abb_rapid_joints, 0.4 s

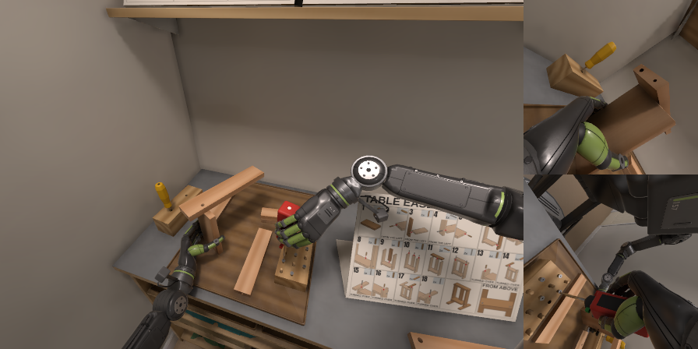R joints 77 68 -84 112 129 -57 -127, 412 -161 207, 50 49 -72, -75 65 -8, 36, tips 16 22 124, 22 73 126, 4 72 125, -13 70 122, -27 69 109. L joints 12 16 -35 79 47 15 67, 558 40 82, 49 -87 10, -87 -49 0, 82, tips 15 1 124, 21 -103 125, 3 -89 126, -12 -93 122, -28 -101 104. Torso joints 454. Base. Head -13 38. Camera 107 -21 636, 77 -17 -61, -22 -98 0
T_ROB_R: MoveAbsJ [77.5,67.7,-83.5,112.4,128.6,-57.2,-126.5], vmax, fine, tool0;
T_ROB_R: g_MoveTo 35.7;
T_ROB_R: Set_thumb [15.7,21.5,124.2];
T_ROB_R: Set_index [22.2,72.7,125.9];
T_ROB_R: Set_middle [4.0,71.7,125.3];
T_ROB_R: Set_ring [-12.8,70.3,121.5];
T_ROB_R: Set_little [-27.2,69.0,109.1];
T_ROB_L: MoveAbsJ [12.1,15.8,-35.3,79.4,46.9,15.3,66.7], vmax, fine, tool0;
T_ROB_L: g_MoveTo 81.6;
T_ROB_L: Set_thumb [15.1,0.7,124.2];
T_ROB_L: Set_index [21.2,-103.3,124.7];
T_ROB_L: Set_middle [3.1,-88.6,126.1];
T_ROB_L: Set_ring [-12.2,-93.3,121.9];
T_ROB_L: Set_little [-27.8,-101.1,104.2];
Set_torso [453.7];
Set_base [0.0,0.0,0.0];
Set_head [-12.7,37.7];

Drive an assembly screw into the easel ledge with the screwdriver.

T_ROB_R: MoveAbsJ [77.0,67.7,-83.6,112.4,128.5,-57.0,-126.8], vmax, fine, tool0;
T_ROB_R: g_MoveTo 21.1;
T_ROB_R: Set_thumb [17.1,61.6,108.2];
T_ROB_R: Set_index [20.2,49.7,118.9];
T_ROB_R: Set_middle [4.7,60.0,121.9];
T_ROB_R: Set_ring [-11.9,64.5,120.4];
T_ROB_R: Set_little [-27.1,67.0,109.0];
T_ROB_L: MoveAbsJ [12.2,15.8,-35.6,79.1,47.1,15.7,67.3], vmax, fine, tool0;
T_ROB_L: g_MoveTo 66.8;
T_ROB_L: Set_thumb [13.9,-55.3,115.2];
T_ROB_L: Set_index [21.5,-82.5,128.6];
T_ROB_L: Set_middle [3.4,-76.7,124.1];
T_ROB_L: Set_ring [-11.6,-84.2,121.9];
T_ROB_L: Set_little [-28.6,-91.7,108.4];
